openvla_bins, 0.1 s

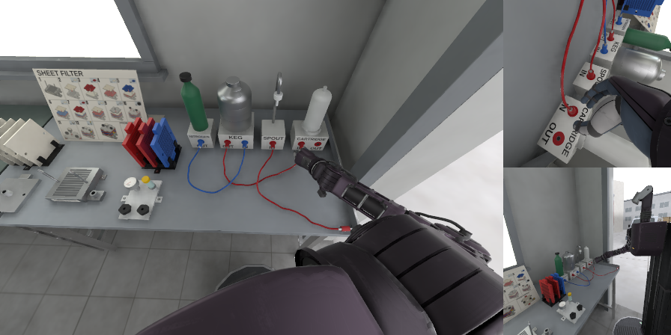R 212 -43 719, 42 -32 85, -90 -31 32, 31, tips 13 17 104, 20 61 106, 6 61 105, -8 33 55, -18 33 50. Base. Head -22 56. Camera 1485, 0 -55 -83

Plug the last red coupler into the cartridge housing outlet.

130 133 125 137 126 138 97 128 128 128 128 128 128 128 128 128 128 128 128 128 128 128 128 128 128 128 128
